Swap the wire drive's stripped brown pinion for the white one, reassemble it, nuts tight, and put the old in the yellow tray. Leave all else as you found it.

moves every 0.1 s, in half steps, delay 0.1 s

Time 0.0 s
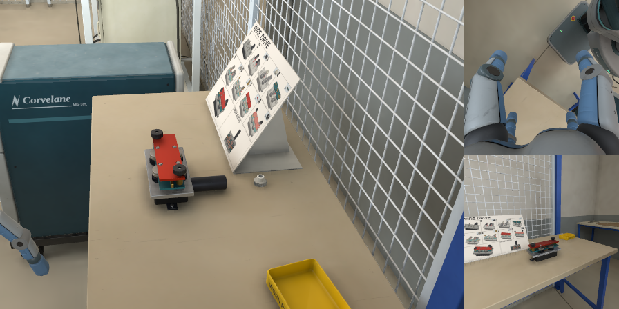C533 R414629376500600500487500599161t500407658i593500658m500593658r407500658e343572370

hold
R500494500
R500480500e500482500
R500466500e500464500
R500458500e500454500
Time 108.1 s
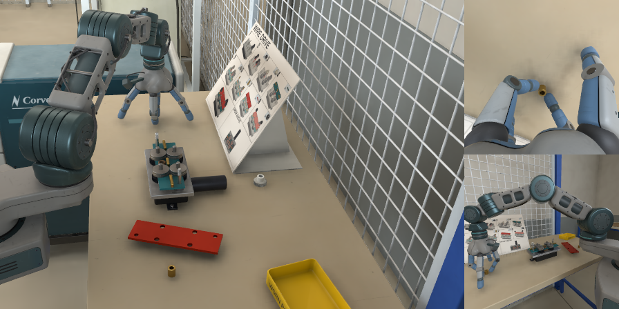C533 R449683587500600500496500600022t500480658i604500653m500521657r396500653e433596520

Ri513500490r487500490
Ri510500492
Rr496500496
Ri503500497
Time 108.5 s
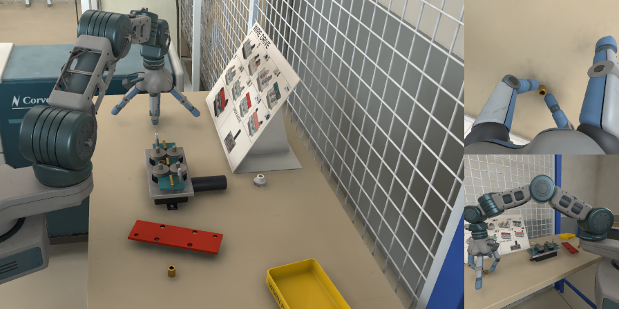C533 R449683587500600500496500600023t500479658i621500641m500521657r378500640e433596520

hold
R500496500t500494500m500506500
R500486500t500490500m500510500
R501472497
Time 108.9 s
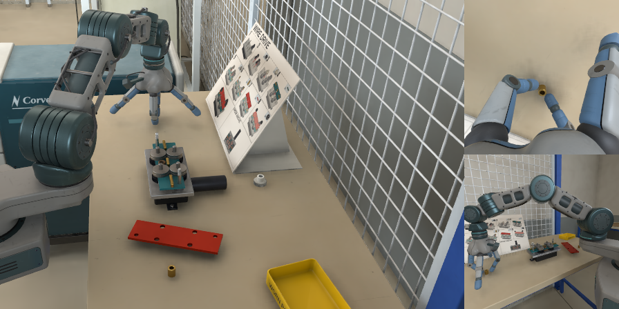C533 R449683587500600500496500600024t500479658i624500639m500521657r377500638e433596520

R501460495
R505456488500498500500
R509462469500496500500
R517470446500494500500e512472449
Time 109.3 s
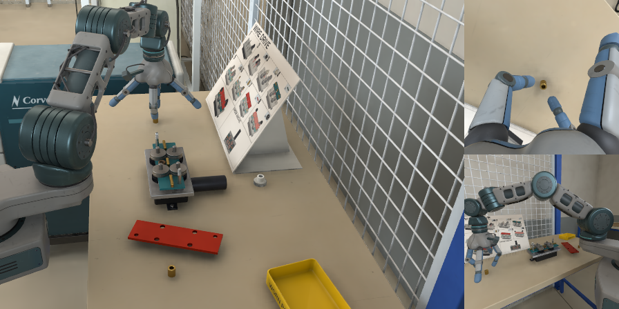C533 R449675586500600500495500600043t500469658i624500639m500531657r376500638e432593518

R524470423500490500500
R529466408498488501500
R531462400498486501500
R532462397498486501500
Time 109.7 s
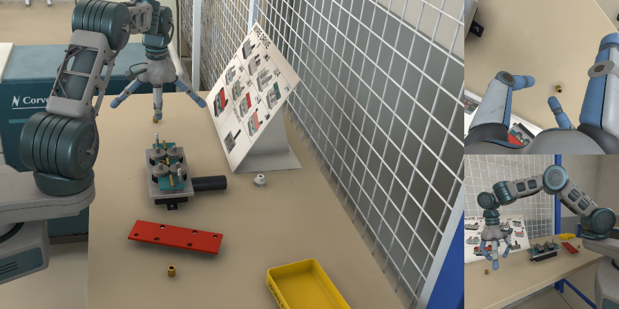C533 R454668571501600500488500599043t500469658i624500639m500531657r376500638e435585504

R531460396498486501500
R531460396498486501500
R531462396498486501500
R532464397498488501500
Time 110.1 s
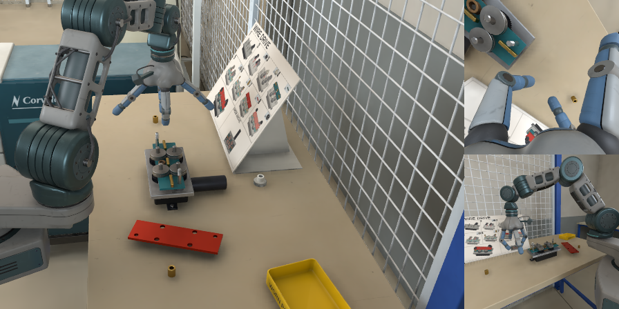C533 R460660550501600501478500598043t500469658i624500639m500531657r376500638e436575484

R531468400498488501500
R529476404498488501500
R526494415498488501500
R520512432498492501500
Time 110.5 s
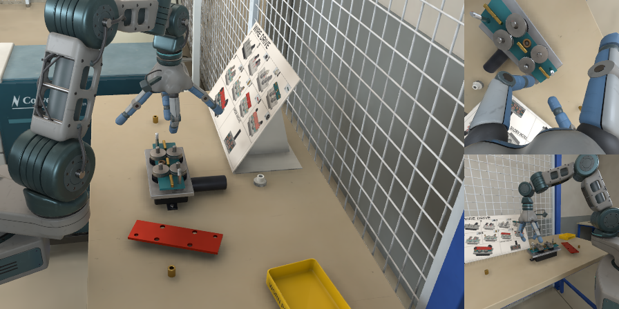C533 R467654528501600501469499595043t500469658i624500639m500531657r376500638e435569466

R513538460498496501500
R506556483
R502556496e511516510
R500544500
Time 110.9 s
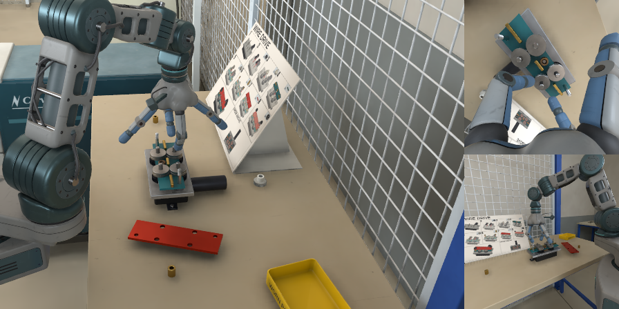C533 R470659519500600500465500594043t500469658i624500638m500531657r376500638e436569461

R500528500
R500516500
hold
R500502500500498500500
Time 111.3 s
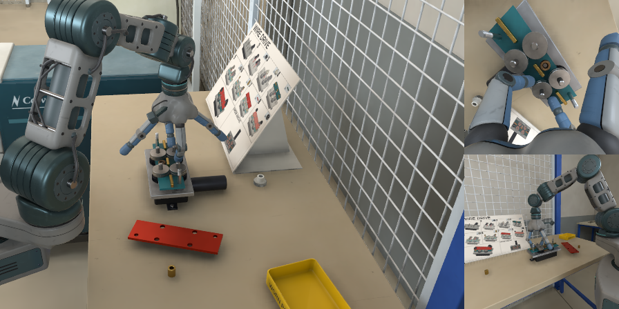C533 R470667519500600500465500594043t500469658i624500638m500531657r376500638e437571462

hold
R500502500500500500500
hold
Rt500505500m500496500
hold
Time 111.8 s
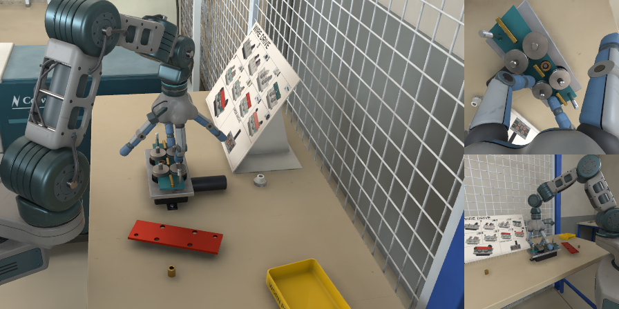C533 R470668518500600500465500594043t500469657i624500638m500531657r376500638e437571462

Rt500505500m500496500
Rt500501500m500499500
Rt500504498m500495498r501500501
Rt500507497i497500503m500489496r503500503
Rt500510495i493500506m500484493r506500505
Rt500509496i493500506m500485494r507500505
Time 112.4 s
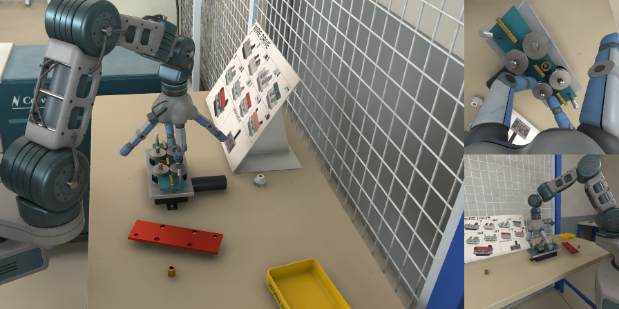C533 R470668518500600500465500594035t500474657i623500639m500528657r377500639e437571462

Ri493500506r507500505
Ri493500505r507500505
Ri493500505r507500505
Ri493500505r507500504
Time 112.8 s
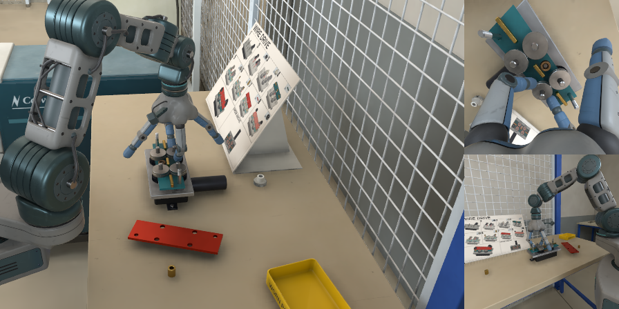C533 R470668518500600500465500594034t500474657i615500646m500527657r385500645e438571462

R500498500i493500505r507500504
R500494500i494500504r506500504
R500486500i498500501
R500476500
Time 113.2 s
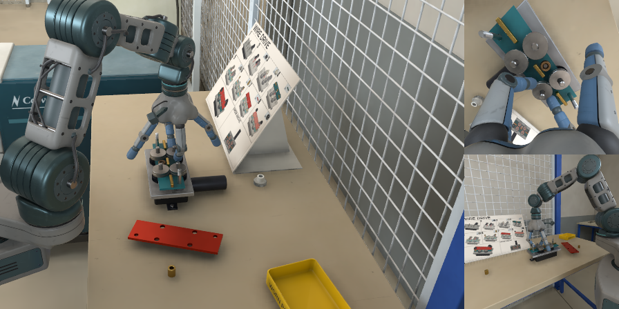C533 R470667518500600500465500594034t500474657i607500652m500527657r393500650e437571462

R500470500i500500499r505500503
R500466500i497500501r506500503
R502464499i495500503r506500503
R504464495500502500500i493500504r505500503
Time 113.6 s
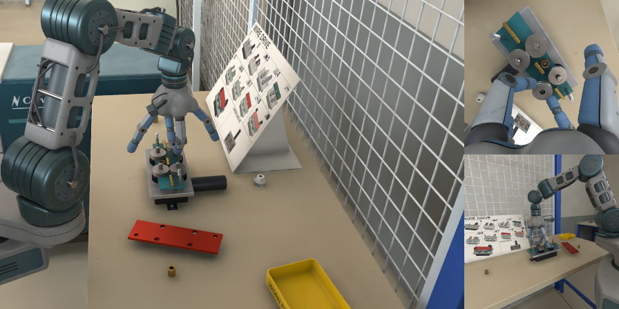C533 R470662518500600500465500594034t500474657i605500652m500527657r398500653e436569460

R515472486500504500500
R530486473500508500500
R548494455500514500500
R564496439500518500500
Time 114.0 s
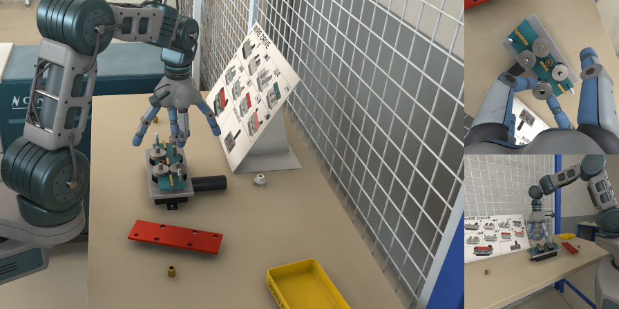C533 R473656516500600500468500595034t500474657i599500655m500527657r402500656e436568458

R572496429500520500500
R576498425500522500500
R579498425500522500500
R577498426499522498500
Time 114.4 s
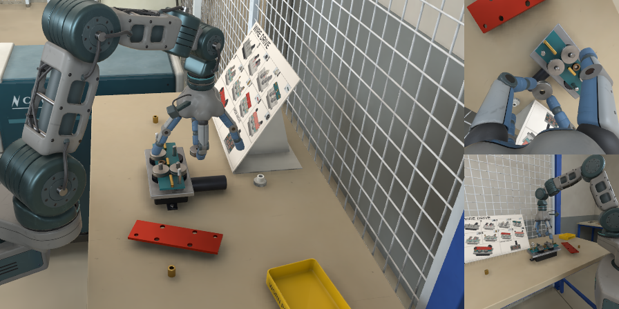C533 R488656502500600500482500598034t500474657i599500656m500527657r403500656e440569452

R570502433499520498500
R558506445499518498500
R550520452500516500500e530518484
R550538452500514500500
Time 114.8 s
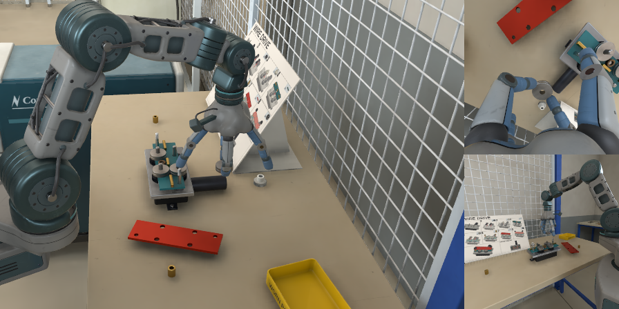C533 R502656488500600500496500600034t500474657i599500656m500527657r403500656e445571448

R553556448500514500500
R558566445499516498500
R556564446499516498500
R549556450499516498500
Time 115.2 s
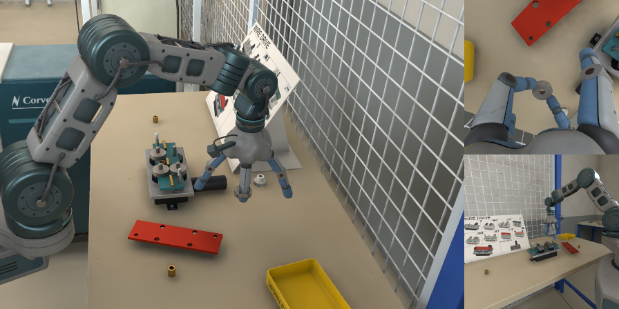C533 R514667477499600500507500600034t500474657i599500656m500527657r403500656e454576446

R539550463499512498500
R524546479501508497500
R513540490
R504532495
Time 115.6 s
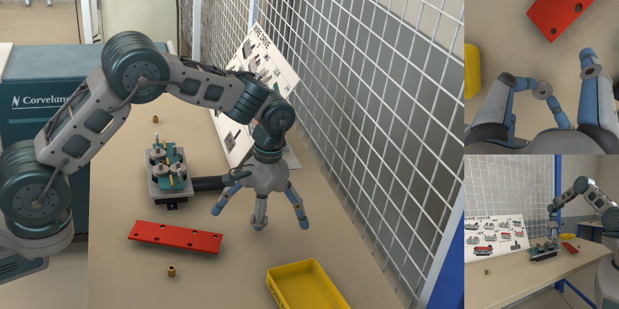C533 R522677469499600499515501599034t500474657i599500656m500527657r403500656e462582445

R500524500500500500500
R498516501
R500508500t500504499m500492497
Rt500501500m500501500
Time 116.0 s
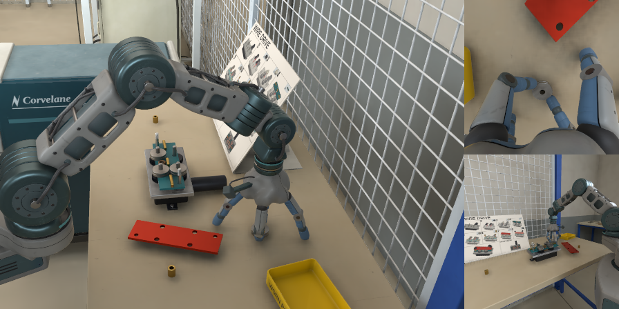C533 R523683468500600500516500599034t500474657i599500656m500527657r403500656e464584445

Rt500498500m500502500
Rm500502500
hold
Rt500499500
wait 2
R500486500
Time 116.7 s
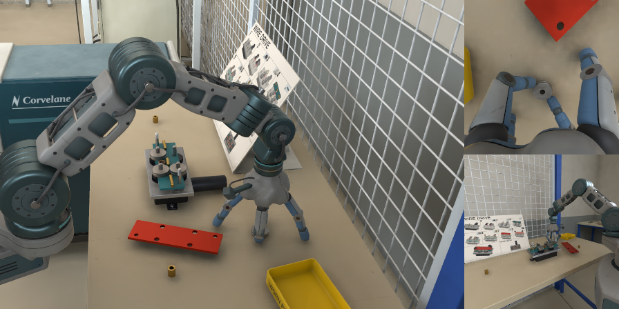C533 R523684468500600500516500599039t500472657i599500656m500530657r403500656e464584445

R498472501
R495462503500498500500i503500498r497500498
R490458506500496500500t500498500i514500492r485500492
R476462519500490500500i515500491m500501500r482500490
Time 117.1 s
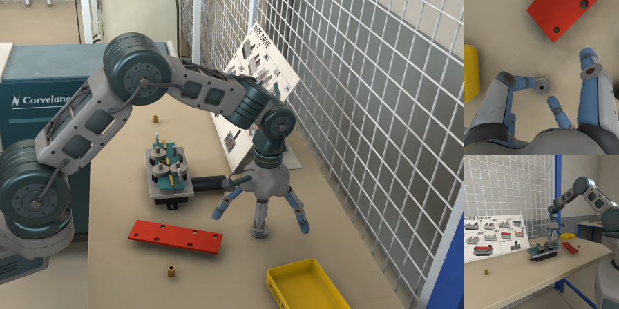C533 R522678468500600500516500599039t500472657i600500655m500530657r401500655e462582444

R457468530500484500500i514500491r480500487
R439466543500476500500i511500492r487500490
R425460549500470500500t500499501i511500491r491500492
R419456555498468501500r495500495
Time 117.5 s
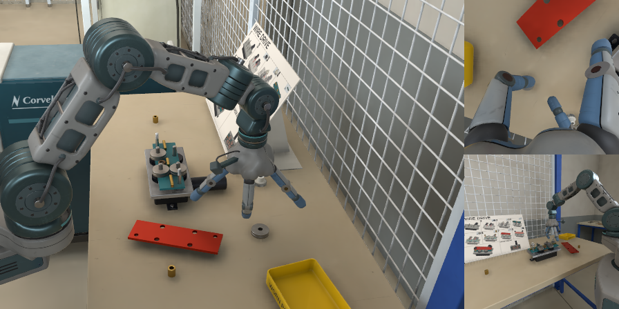C533 R512670476501600500502500600042t500470657i617500644m500531657r380500642e455576445

R417456556499468503500i505500495r497500497e447476501
R418456558499468503500r498500498e450480497
R416456555501468502500
R417456556501468502500i501500499
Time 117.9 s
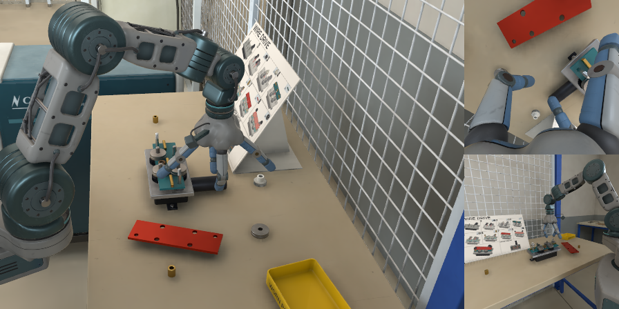C533 R495661487501600500479500598043t500469658i623500639m500531657r377500639e443570445

R422458556499468503500
R431466548499472503500
R440478540501476502500
R458502527500484500500
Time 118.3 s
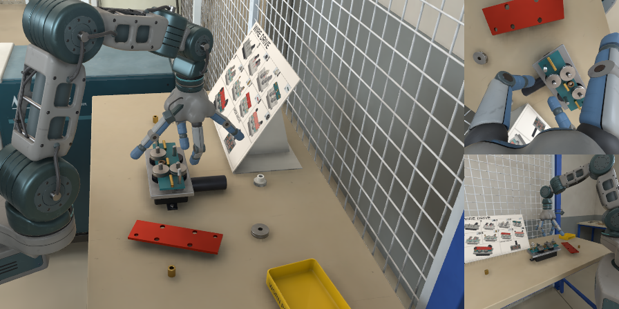C533 R479653498500600500458500591043t500469658i624500638m500531657r376500638e434567445

R475524517500490500500
R489546509
R497556502
R500554500
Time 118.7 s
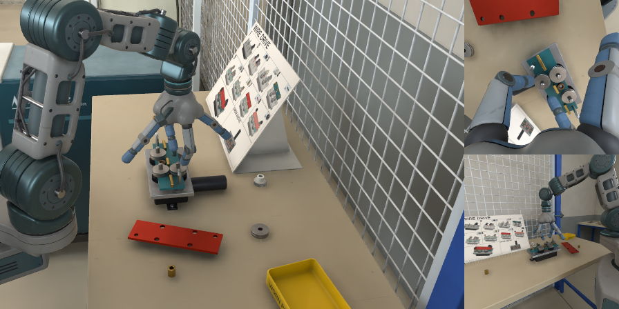C533 R474659501501600500452500588043t500469658i624500638m500531657r376500638e433566447

R502542499
R502526499
R500514500500500500500
hold
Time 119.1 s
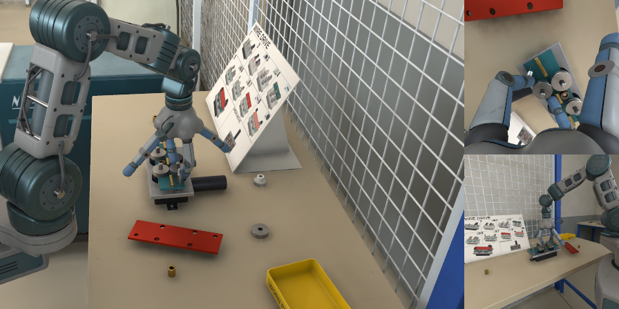C533 R474667501500600500452500588043t500469658i624500638m500531657r376500638e435568450

hold
R500502500t500506500m500496501
hold
Rt500506500m500496500
Rt500501500m500499500
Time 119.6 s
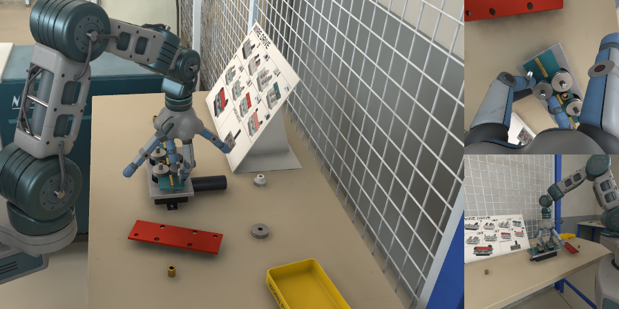C533 R474667501500600500452500588037t500473658i624500638m500529658r376500638e436568450

Rt500505498i499500501m500493497r501500501
Rt500508496i496500503m500487494r504500504
Rt500511495i493500506m500483493r507500506
Ri493500506
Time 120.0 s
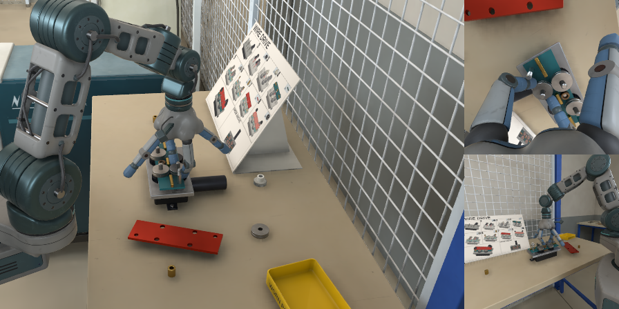C533 R474668501500600500452500588034t500474657i622500640m500527657r378500640e436568450

Ri493500505r507500505
Ri493500505m500485494r507500505
Ri493500505r507500505
R500496500i493500505r507500505
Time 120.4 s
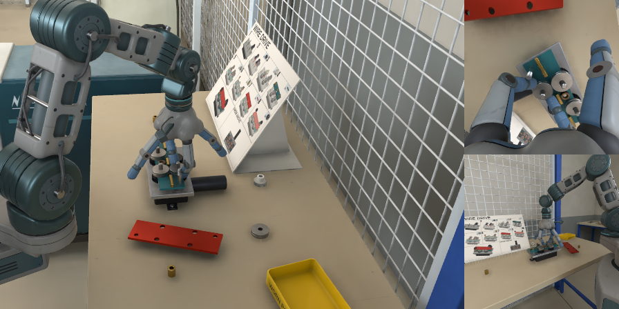C533 R474668501500600500452500588034t500474657i614500646m500527657r385500646e436568450

R500490500i493500505r507500505
R500482500i493500504r507500504
R500474500r507500504
R500468500
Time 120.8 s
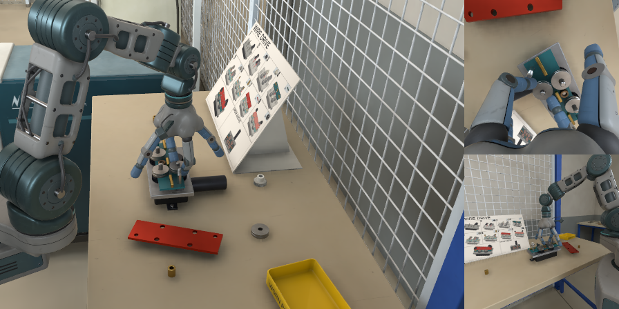C533 R474665501500600500452500588034t500474657i605500652m500527657r395500652e435568450

R499464503i496500502r506500503
R498462504500502500500i495500502
R495462508500504500500
R484474521500512500500i496500502r503500501
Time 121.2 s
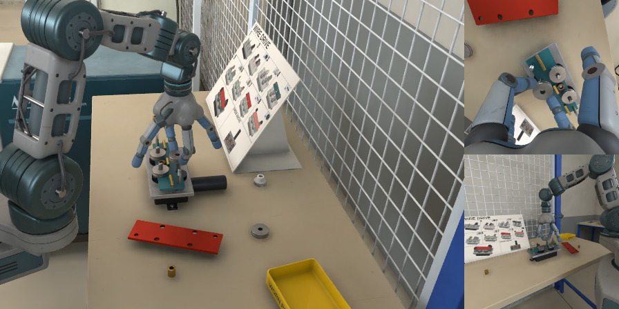C533 R474658501500600500453500588034t500475657i600500655m500527657r401500655e433566448

R471490538498520501500
R458498555498528501500
R452500564500534500500
R449500567500536500500
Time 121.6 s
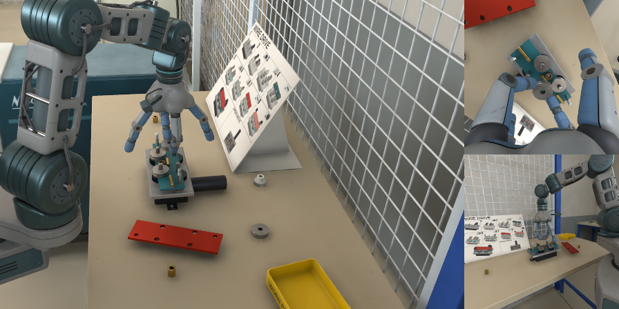C533 R467655510500600499468501595034t500475657i597500656m500527657r403500656e432566451

R449498570501536502500
R449500570501536502500
R448502568500536500500
R448508568502536499500e494514545
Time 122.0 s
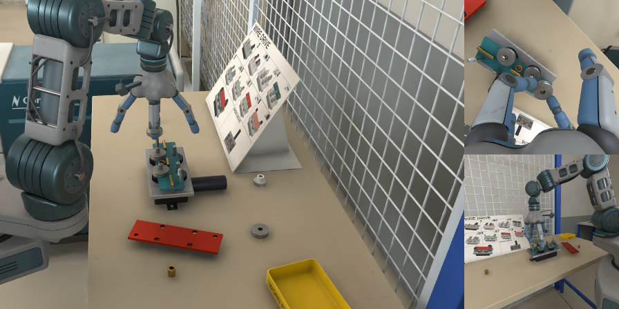C533 R456655525500600499495501600034t500475657i597500656m500527657r403500656e431567460

R449518570502538499500
R448526568501538502500
R447534571501536502500
R449542570500536500500
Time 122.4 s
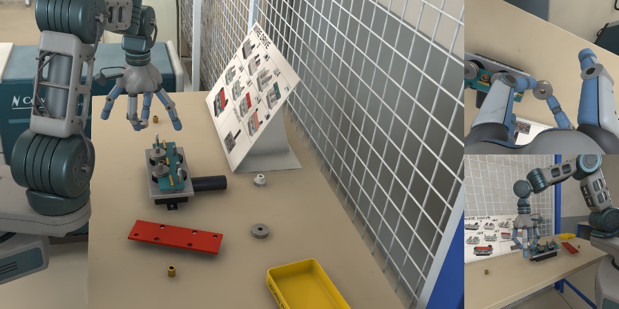C533 R445660539500600499522501598034t500475657i597500656m500527657r403500656e430570472

R449544567502538499500
R449548567502538499500
R449548567503536501500
R454544560501532502500
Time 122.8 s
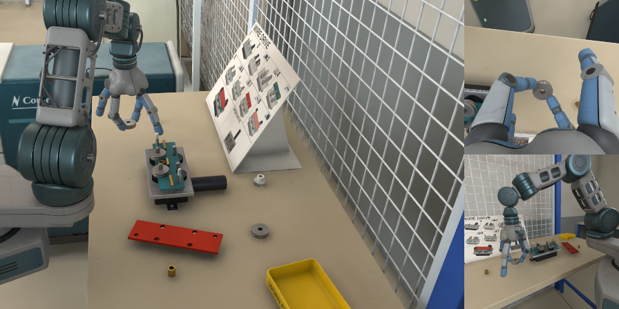C533 R435668552500600499545501589034t500475657i597500656m500527657r403500656e427574487

R462538550500526500500
R474538534502518499500
R486538520503510501500
R495532508503504501500
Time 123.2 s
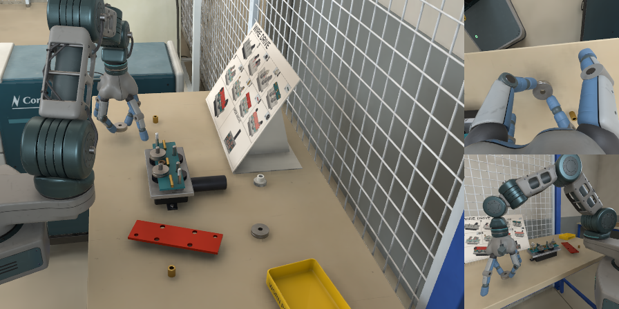C533 R427678563500600499562501578034t500475657i597500656m500527657r403500656e424580499

R500528500
R499520498
R501512497t500507497m500488495
Rt500502499m500496498
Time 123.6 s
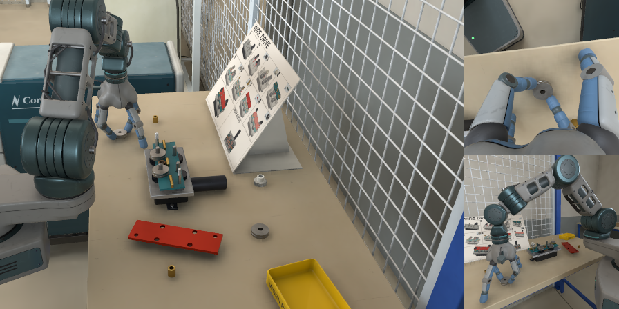C533 R426683564500600500563500578034t500475657i597500656m500527657r403500656e424582501

R500500500t500499500m500501500
Rt500497500m500503500
Rm500503500
hold
Rt500498500i508500496m500501500r492500496
Ri515500491r485500492
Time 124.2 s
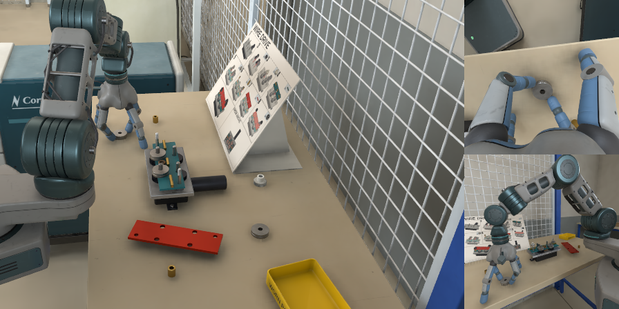C533 R426684564500600500563500578040t500471657i597500656m500531657r403500656e424582502

Ri517500490r481500488
Rt500499500i516500489r483500489
Ri512500491r486500490
Ri509500492
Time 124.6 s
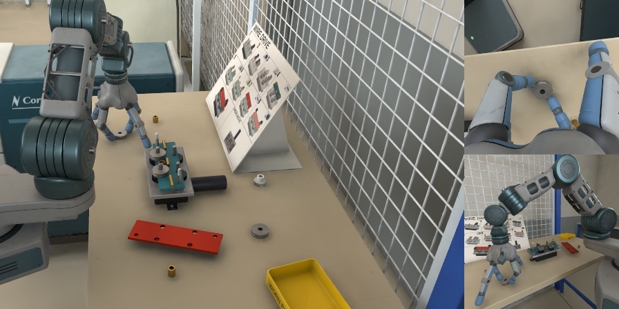C533 R426684564500600500563500578042t500470657i614500646m500531657r386500646e424582502

R500494500i506500495r495500496
R500480500i504500497
R502464496500502500500
R507450491500506500500r499500499e504486475
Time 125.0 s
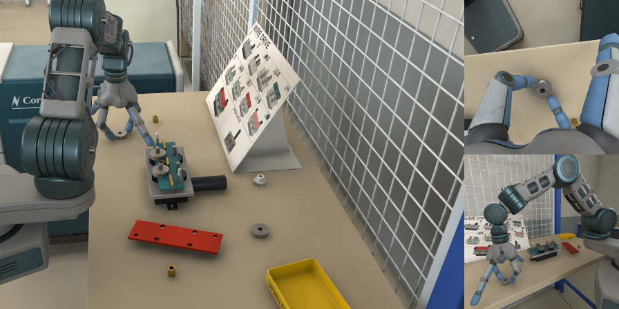C533 R426682564500600500563500578043t500469657i623500639m500531657r377500639e424581501

R513438483500512500500e506482464
R521428469500520500500
R530424457500528500500
R535426449498534501500
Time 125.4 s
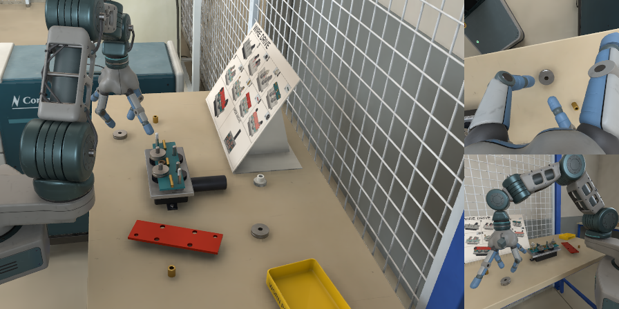C533 R429670560500600501569500572043t500469657i624500638m500531657r376500638e425577493

R537438445498536501500
R541460443497538499500
R541474443497538499500
R539480444498538501500
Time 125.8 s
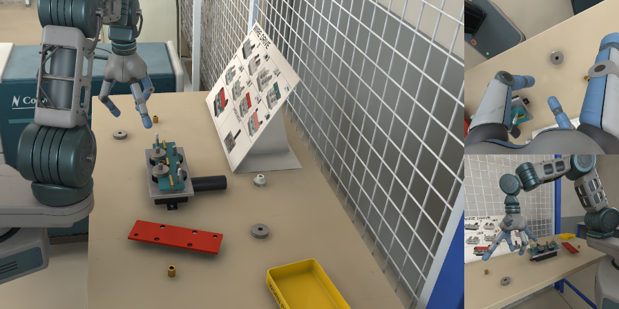C533 R437657549500600500586500552043t500469657i624500638m500531657r376500638e428571480

R541482443500538500500
R540484442500538500500
R540484442500538500500
R541486443498538501500
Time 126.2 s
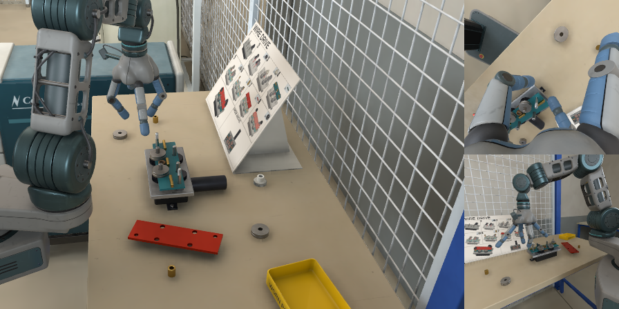C533 R445653537500600501597500526043t500469657i624500638m500531657r376500638e429568469

R541490443498538501500
R541498443498538501500
R537510445500536500500
R537522448499534498500
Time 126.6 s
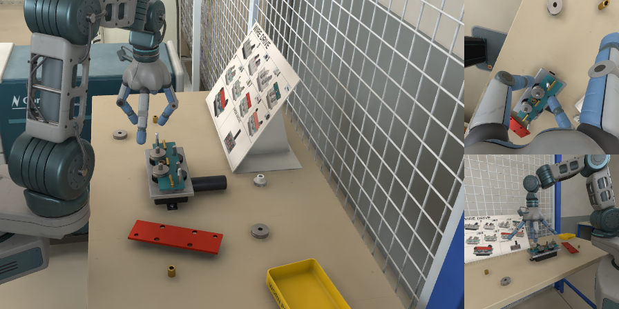C533 R454651525499600500600501498043t500469657i624500638m500531657r376500638e430566460

R529540459499528498500
R515556477500516500500
R505560492
R502550499
